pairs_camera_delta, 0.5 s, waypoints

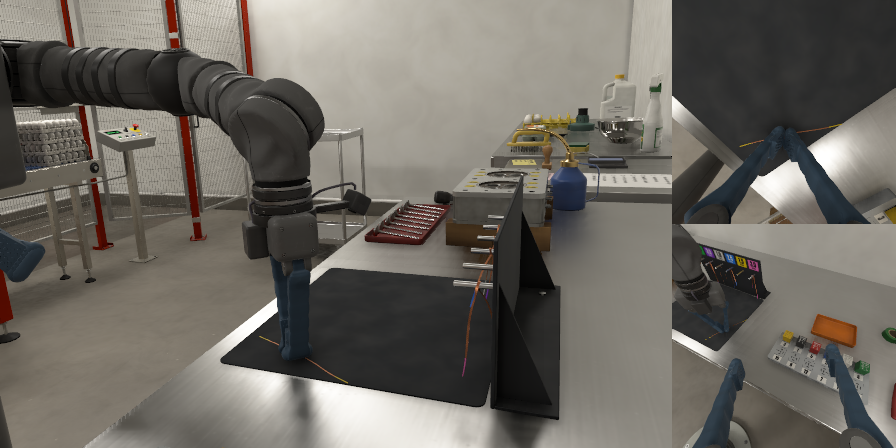R -239 33 355, 80 58 17, 16 7 -99, 124. L -47 141 615, 6 97 25, 33 21 -92, 0. Camera 299, -5 -97 -25

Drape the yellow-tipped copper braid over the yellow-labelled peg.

R: position x=+0 y=+0 z=+0 | L: position x=+0 y=-30 z=-8 rotation rx=-0.5 ry=+4.1 rz=-2.0
